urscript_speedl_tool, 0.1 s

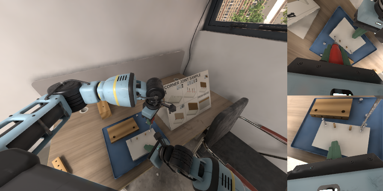R 17 543 204, -57 69 44, 60 -1 80, 0. L 39 430 297, -2 100 2, -55 1 -84, 27. Base. Camera 581, 0 65 76, 100 0 0

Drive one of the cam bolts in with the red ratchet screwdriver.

speedl(in_tool([0.000, 0.000, 0.000, 0.00, 0.00, 0.00]), a=5) # right
rq_move(255) # right
speedl(in_tool([0.000, 0.000, 0.000, 0.02, 0.00, 0.69]), a=5) # left
rq_move(255) # left
set_base([0.000, 0.000, 0.00])
